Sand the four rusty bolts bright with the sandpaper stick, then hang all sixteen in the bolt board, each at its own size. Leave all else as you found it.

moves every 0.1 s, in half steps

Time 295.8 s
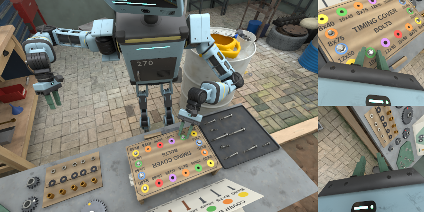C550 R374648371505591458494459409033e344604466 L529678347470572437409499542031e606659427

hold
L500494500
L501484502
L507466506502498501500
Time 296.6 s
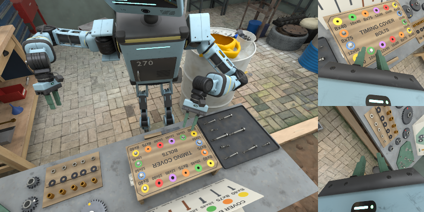C550 R374648371505591458494459409033e344604466 L535662352472575440405489531031e608654425

L542440527518474516500
L547446530518474516500
L549448531518472518500e530468511
L553454532518472518500
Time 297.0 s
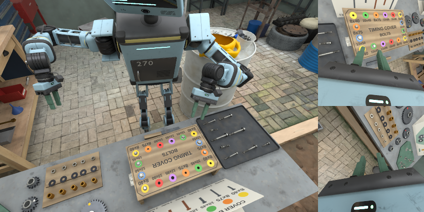C550 R374648371505591458494459409033e344604466 L545650359474579444404474509036e614647426

L557458533520474516500
L559460534520474516500
L560464536518474518500
L562470537518474518500
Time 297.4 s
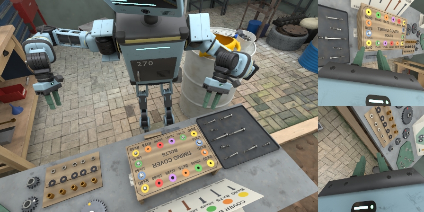C550 R374648370505591458494459409033e344604466 L558642367473582450409462486036e621641433

L564474537520474516500
L564478537520472516500
L566482538518472516500
L567488540518474518500
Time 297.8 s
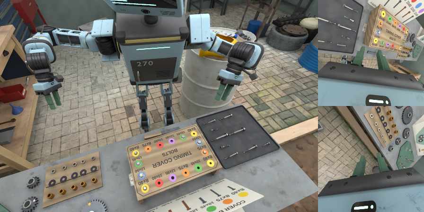C550 R374648370505591458494459409033e344604466 L572637375472586457420454462036e629634446

L567492540518474518500
L566496538518474516500e520464575
L560500536518476516500e505498554
L559506534516476515500e496528543
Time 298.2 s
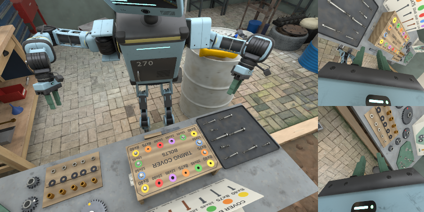C550 R374647371505591458494458409033e344604466 L586637383468587462435451442036e633628462

L563512535516476515500e491540537
L564520537518474516500e486548533
L564528539520472516500e484546533
L560536536520472516500e488532542
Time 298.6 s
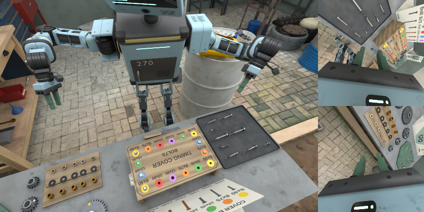C550 R374647371505591458494459409033e344604466 L600641391464587467455453424036e630638470

L556546535520474516500e490520549
L551550532518474516500e491510552
L546558528518474516500e490506547
L539564524520472516500e489514538
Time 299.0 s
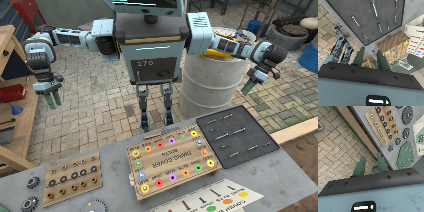C550 R374647371505591458494458409033e344604466 L610653398458586472477460411036e628641481

L532566520518472516500
L524572517518474516500
L518574516518474516500
L513576512520474516500
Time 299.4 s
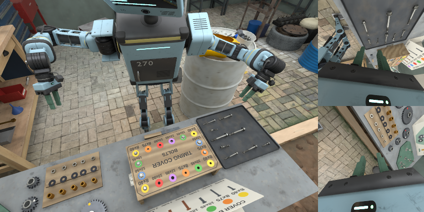C550 R374647371505591458494459409033e344604466 L615669401452584475500472404036e625647486

L508576509518474516500
L503576505518474516500
L499578504518472518500
L498574501518472518500
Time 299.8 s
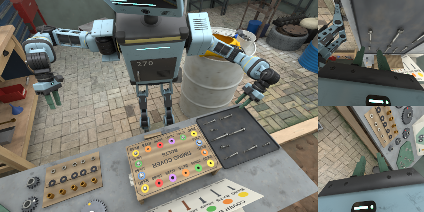C550 R374648371505591458494459409033e344604466 L616685402446581476523487403036e622651488

L496568499518474516500
L494556498515478513500
L494538498510484509500
L496520499507490506500
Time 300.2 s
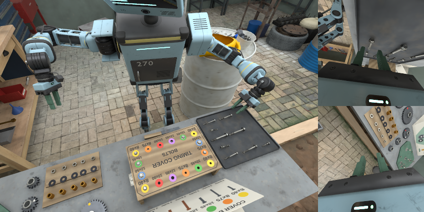C550 R374648371505591458494459409033e344604466 L615696402442578476537499407036e619655488

L498508499
L500502500
hold
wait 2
L496514499
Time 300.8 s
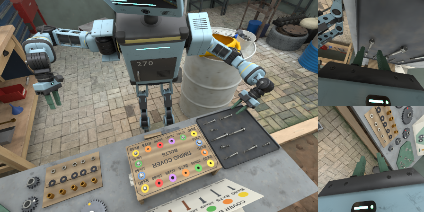C550 R374648371505591458494459409033e344604466 L615697402442578476538500407036e619655488

L492528498
L490536497
L492534498e489518495
L492530498
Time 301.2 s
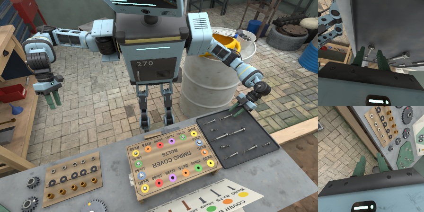C550 R374648371505591458494459409033e344604466 L613703401442578476538500407036e618658487

L492522498
L496512499
hold
L500502500
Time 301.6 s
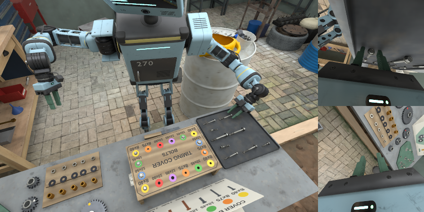C550 R374647371505591458494459409033e344604466 L612706401442578476538500407036e617659487

L500502500500500500464
L500500500
hold
hold
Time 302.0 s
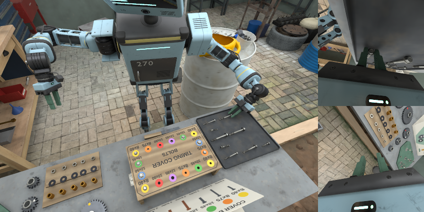C550 R374648371505591458494459409033e344604466 L612707401442578476538500407019e617659487

hold
hold
L500486500
L499468498500502500500
L495444494497506497500
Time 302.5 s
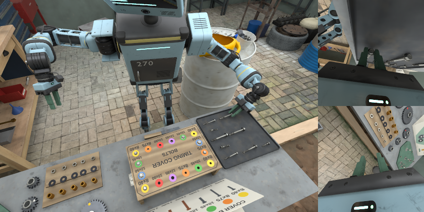C550 R374647371505591458494459409033e344604466 L612703401442578476537500407019e617658487

L491424489492512491500
L486414483485520487500
L479412479482526484500e517478486
L471416471480528482500
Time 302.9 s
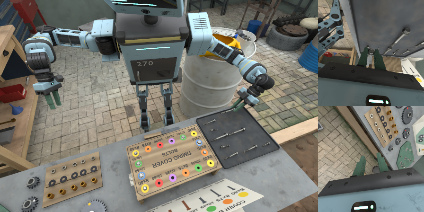C550 R374647371505591458494459409033e344604466 L609686398446581476524488404019e621653486

L466420465480528482500
L460428459480526484500
L455432454480526484500
L450438450480528482500
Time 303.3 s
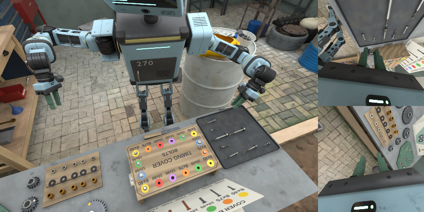C550 R374648371505591458494459409033e344604466 L600670389453585475501472404019e627645477

L447442447480528482500
L448452449482524484500
L453460453483522487500e507480442
L451466453483522487500e488524428
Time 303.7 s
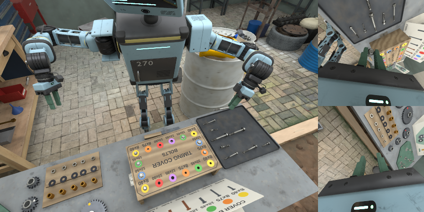C550 R374648370505591458494459409033e344604466 L589659379459587472479461410019e631636465

L445466445481524486500e476540412
L439466438482526484500e475524405
L435466437480526482500
L433470437478526481500
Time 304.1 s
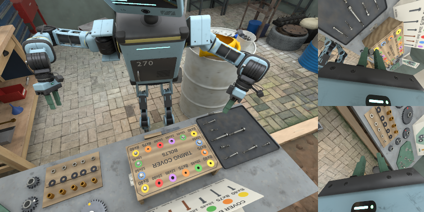C550 R374648370505591458494459409033e344604466 L577652366465588467457454422019e626642445

L434474435480528484500
L434478435480528484500
L432480434478528481500
L432482434478526481500
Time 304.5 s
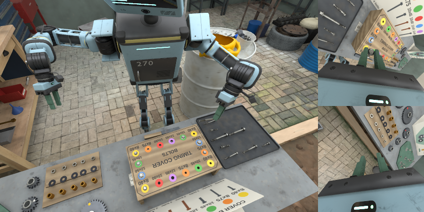C550 R374647370505591458494459409033e344604466 L562647352469587461436451441019e616643426

L432484434480526482500
L432488432480528482500
L430492432480528484500
L430494434480526484500
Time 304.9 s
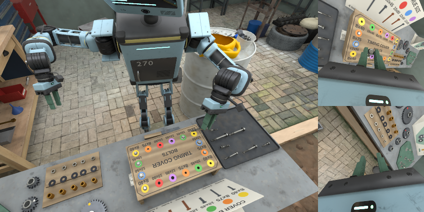C550 R374648370505591458494459409033e344604466 L547644337472585454419454463019e604641411

L430496434478526481500
L430498434478528481500
L430502434480528484500
L432504434480526484500
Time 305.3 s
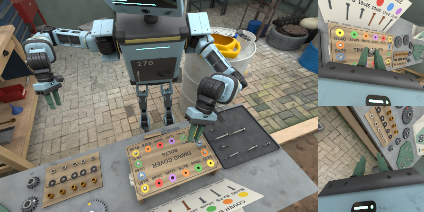C550 R374648371505591458494459409033e344604466 L531644323474581447408462487019e592638400

L430508434480526482500
L430512434480528482500
L432514434478528483500
L432520434478528483500
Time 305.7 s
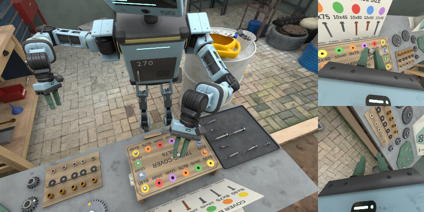C550 R374648370505591458494459409033e344604466 L516646308474576441404476512019e579635393

L433526437480528484500
L438534442480526484500
L449540452480526484500
L463542464484522485500
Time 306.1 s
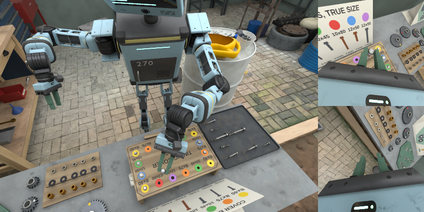C550 R374648370505591458494459409033e344604466 L503652296471571435406493534019e566633389

L481534480488516490500
L493524494493510496500
hold
hold
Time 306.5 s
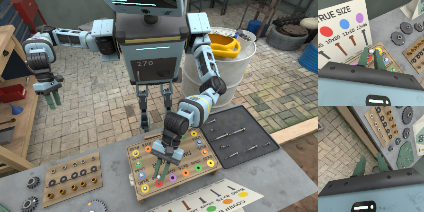C550 R374648371505591458494459409033e344604466 L500658293470568434409500542019e564635389

L500500500
hold
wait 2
L499502502499500498500
L496506505
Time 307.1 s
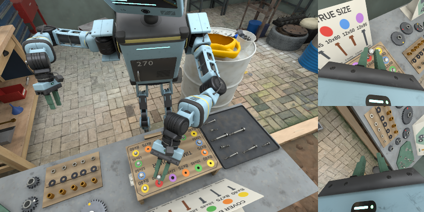C550 R374648371505591458494459409033e344604466 L500658293470568434409500541019e564635389

L497512503
L499520502
L502538501
L502552501
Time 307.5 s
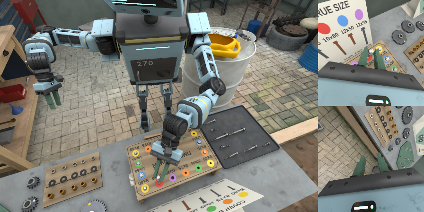C550 R374647371505591458494459409033e344604466 L499663294470568433409501541019e564637390

L500564500
L499566502
L499552502
L500534500
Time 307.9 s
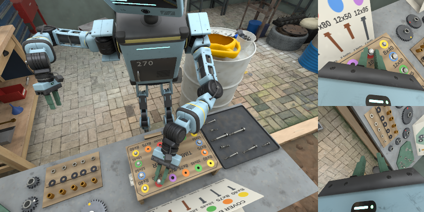C550 R374648370505591458494459409033e344604466 L500676294470568433409501541019e563643392

L500516500
hold
hold
hold
L500498500499500502512
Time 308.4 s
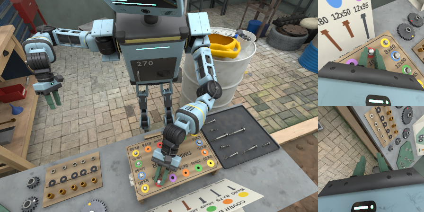C550 R374648371505591458494459409033e344604466 L500678294470568433409501541019e562644392

hold
L500500500500500500500
hold
L502494501
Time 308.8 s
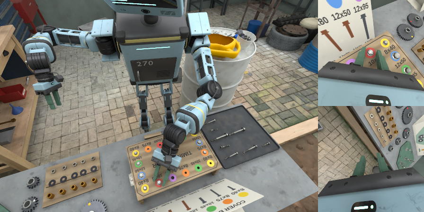C550 R374648371505591458494459409033e344604466 L500678294470568433409501541031e562644392

L503480503
L512458510502498501500
L524438519503494503500
L538426528508488509500
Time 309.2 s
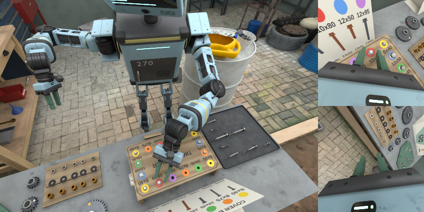C550 R374648370505591458494459409033e344604466 L502669296471568433408499540031e567642392

L551428533515482513500
L560434538518476516509
L565440542520474518500
L568446545520474518500
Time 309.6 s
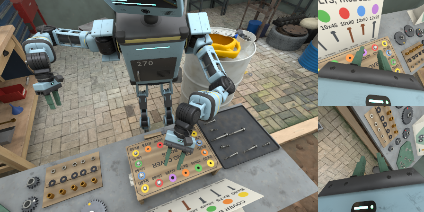C550 R374648371505591458494459409033e344604466 L514655304473573437404485523040e578639394

L574452546520474518500
L576458547520472518500
L578462548520472518500
L580466548520474518500
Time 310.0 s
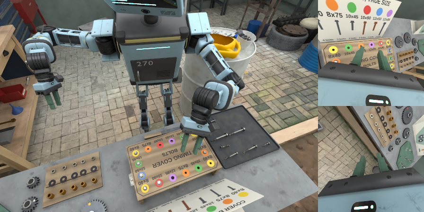C550 R374648371505591458494459409033e344604466 L531645315475578442405470501040e590637399

L581470551522474519500
L583474551522474519500
L583478551520474518500
L585482552520474518500
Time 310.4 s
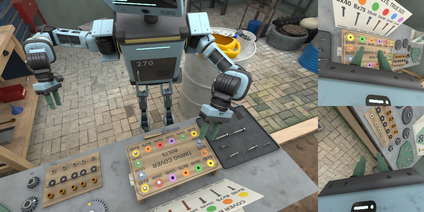C550 R374648371505591458494459409033e344604466 L548639326474582449412458478040e602636406

L585484552522474517500
L583488551522474517500
L585490552520472518500
L585494552520474518500
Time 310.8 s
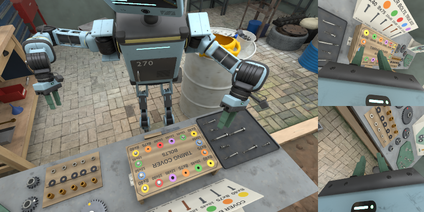C550 R374648370505591458494459409033e344604466 L567636337472585456425452455040e612635416

L585498552520474518500
L585504552520474518500
L584508549518474516500
L583512551520474516500
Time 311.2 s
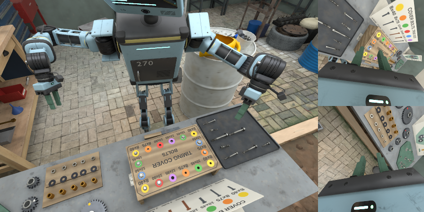C550 R374648371505591458494459409033e344604466 L585636349468587462443451435040e622634429

L583516551520474518500
L583524551520474518500
L580530548520474518500e525496565
L576536547520474516500e521496564
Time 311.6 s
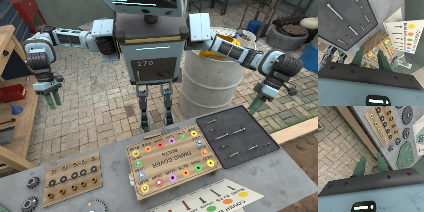C550 R374647371505591458494459409033e344604466 L603641360463587468464455418040e629632444

L574546546520474516500e519492564
L570554545518474518500
L563562541518474518500
L556570537520474516500
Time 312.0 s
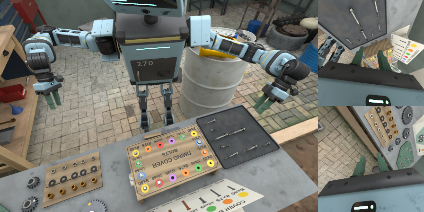C550 R374647371505591458494459409033e344604466 L618652369457586472487463408040e632630457

L547578530520474516500
L538584526520474518500
L529590523520474518500
L520594518518474516500
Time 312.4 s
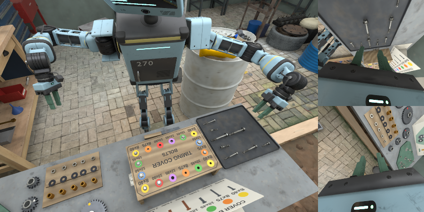C550 R374648371505591458494459409033e344604466 L627670375450583476510477403040e632632462

L511596512518474516500e487544496
L503592505518474516500
L496584501518476516500
L496562501515480513500
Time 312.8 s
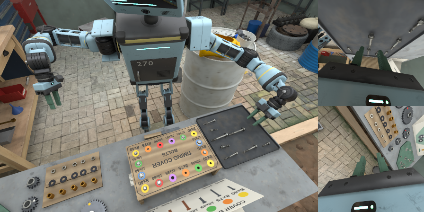C550 R374647371505591458494459409033e344604466 L628690376444580477530493405040e629642460

L496542501510486509500
L498522499505492506500
hold
hold
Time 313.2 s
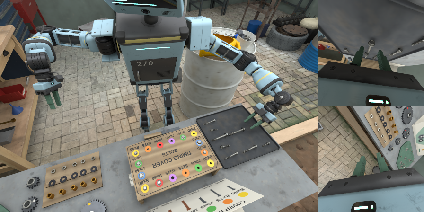C550 R374647371505591458494459409033e344604466 L627696376441578477537500407040e627645459

hold
hold
hold
L492514498502500501500
L487530494
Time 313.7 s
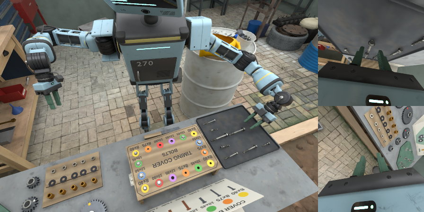C550 R374647371505591458494459409033e344604466 L627697376442578477537500407040e627645459

L485538494
L485536494
L488530497
L492522498
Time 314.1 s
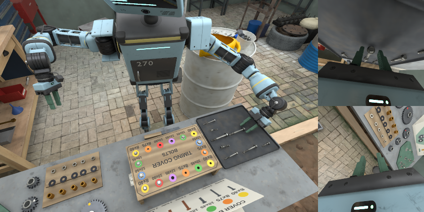C550 R374648371505591458494459409033e344604466 L624705375441578477537501407040e625649457

L496512499
hold
hold
L500500500500500500460
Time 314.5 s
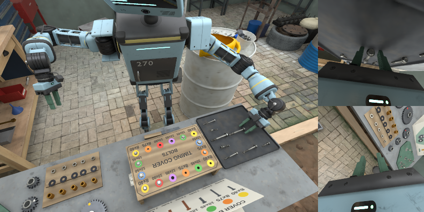C550 R374648371505591458494459409033e344604466 L623706375441578477537500407040e624650457

hold
hold
hold
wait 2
L500490500
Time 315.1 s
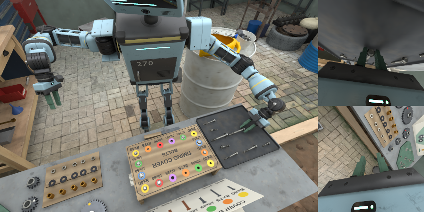C550 R374648371505591458494459409033e344604466 L623707375441578477537501407023e624650457

L498474499
L499452498495506494500
L497434497490512491500
L492426498487520488500
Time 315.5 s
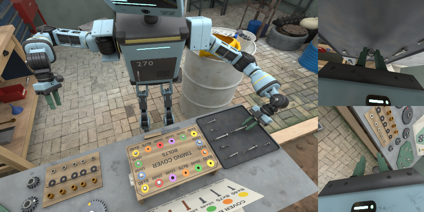C550 R374647370505591458494459409033e344604466 L623697374444579477533496406023e627645459

L488424497483526487500e513470512
L483422493480528484500e511472512
L479424492480526482500
L474428490480526482500
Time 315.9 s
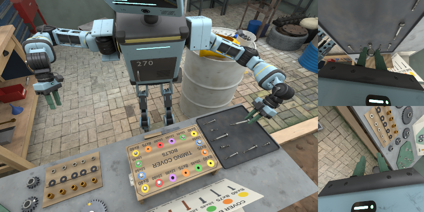C550 R374648371505591458494459409033e344604466 L619681373450583477512480403023e630638462

L468430489480528484500
L464430487480528484500
L460434486480528484500
L454438485480528482500
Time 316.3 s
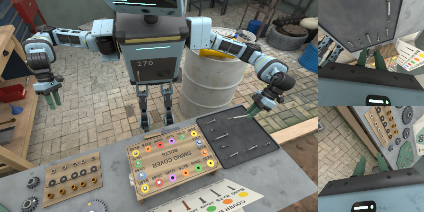C550 R374648371505591458494459409033e344604466 L612666371456586473488465407023e632633461

L449442483480526482500
L445446482480526484500
L441450481480528484500
L439456480480528482500
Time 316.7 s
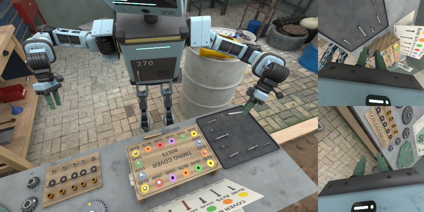C550 R374648371505591458494459409033e344604466 L600654367463587469464456418023e631633456

L436458477480528484500
L433462479480528484500
L431466478480526482500
L429470479480526482500
